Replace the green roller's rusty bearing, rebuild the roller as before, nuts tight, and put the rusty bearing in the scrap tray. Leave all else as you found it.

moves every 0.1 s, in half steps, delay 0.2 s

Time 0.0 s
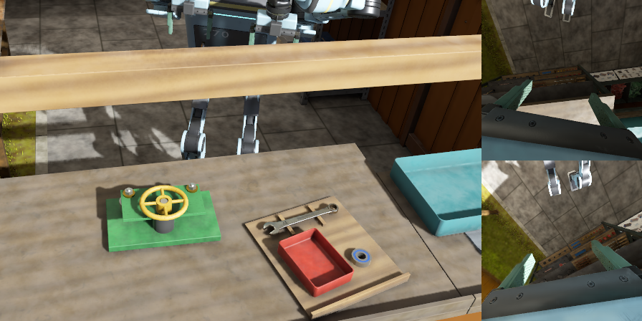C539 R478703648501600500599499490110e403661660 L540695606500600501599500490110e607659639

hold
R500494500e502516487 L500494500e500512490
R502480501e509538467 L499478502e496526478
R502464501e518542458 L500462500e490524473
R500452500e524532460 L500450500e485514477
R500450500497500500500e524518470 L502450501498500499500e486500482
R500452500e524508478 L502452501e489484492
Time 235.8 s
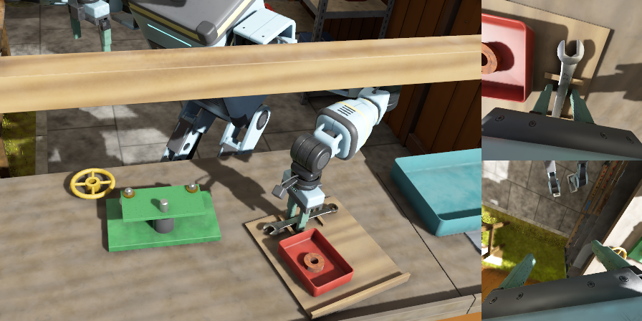C539 R416685586501600500578499437110e359667625 L556743488500600500455500589036e605676546

L457424508500524500500
L423432511500546500500
L393450514500562500500
L377468517500570500500
L370476520500574500500
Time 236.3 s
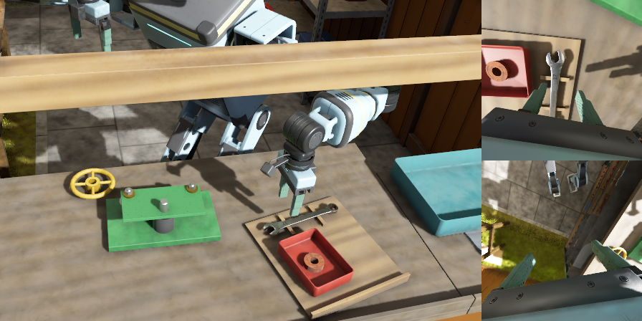C539 R416685586501600500578499437110e359667625 L547728489500600500472500596056e603676542

L371476518500576500500
L370476520500576500500
L370478520500576500500e405506417
L368482519500576500500e395498424
L368490519500576500500
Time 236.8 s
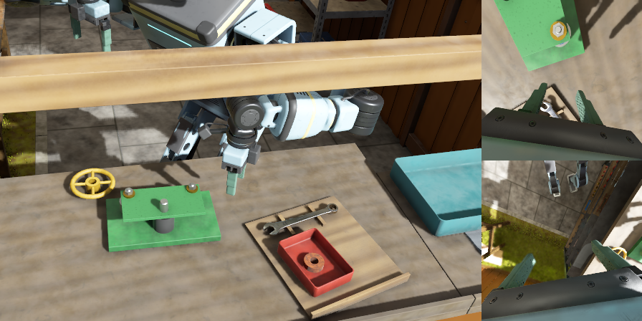C539 R416685586501600500578499437110e360667625 L513721495500600500539500592056e585680520

L369508521500576500500
L373522519499574502500
L371528518499576502500
L371532518500576500500
L373534519500576500500e377510486
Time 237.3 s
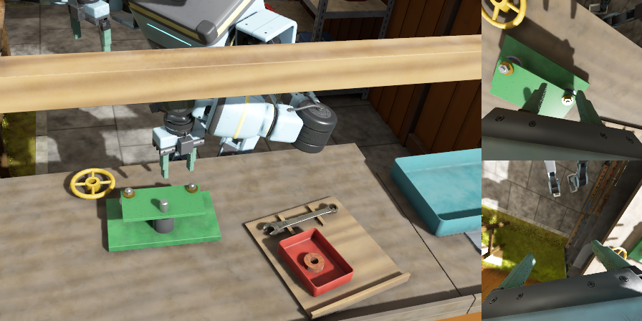C539 R416685586501600500578499437110e359666625 L478720501500600500590500544056e554682503

L373532519499574502500e380506495
L376530519499574502500
L381530518499572502500
L402526513499558502500
L430518509499540502500
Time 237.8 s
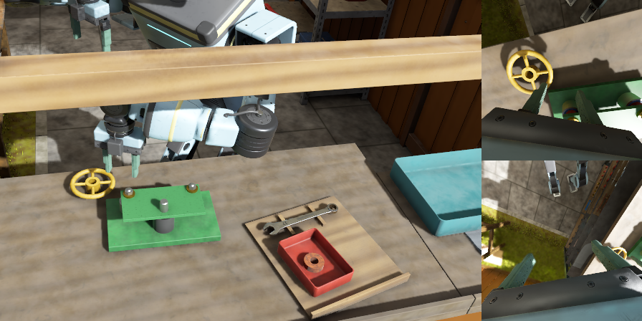C539 R416685586501600500578499437110e359667625 L444729506500600501597500475056e520685501

L463510503499522502500
hold
hold
hold
L500524500
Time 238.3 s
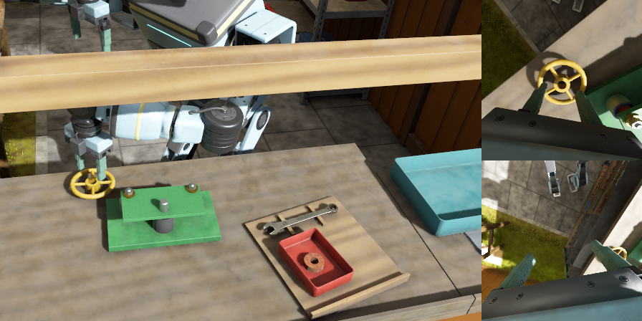C539 R416685586501600500578499437110e360667625 L428733509500600500584500445056e505686504

L500546500
L501554498
L501544498
L501526498
hold
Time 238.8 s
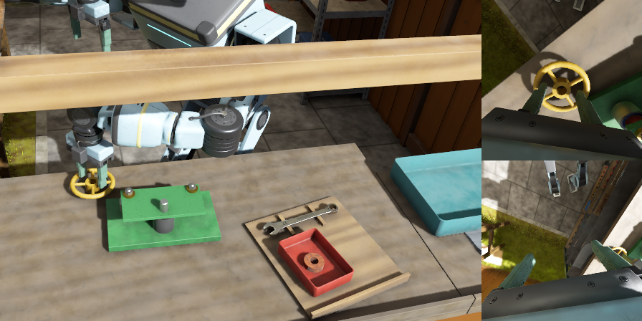C539 R416685586501600500578499437110e359667625 L428741509500600500584500445056e505690505

L500500500
hold
L500500500500500500460
L500500500500500500460
L500500500500500500460
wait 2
L500500500500500500460
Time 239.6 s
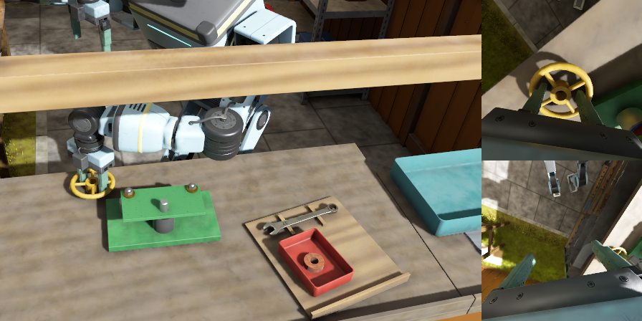C539 R416685586501600500578499437110e359667625 L429744509500600500584500445056e506692505

L500500500500500500464
hold
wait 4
L500470500
L503438500
L514408491
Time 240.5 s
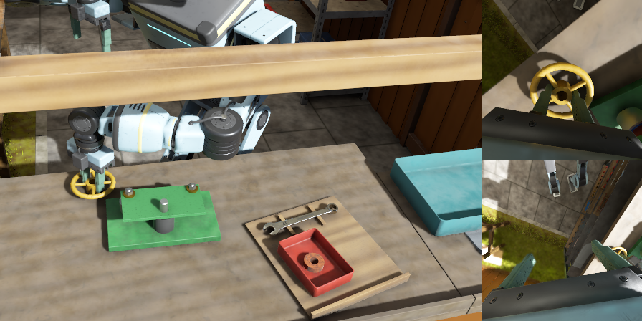C539 R416685586501600500578499437110e359667625 L429744509500600500584500445036e505692505

L534400480
L560412462
L583438446
L593454439
L597458437
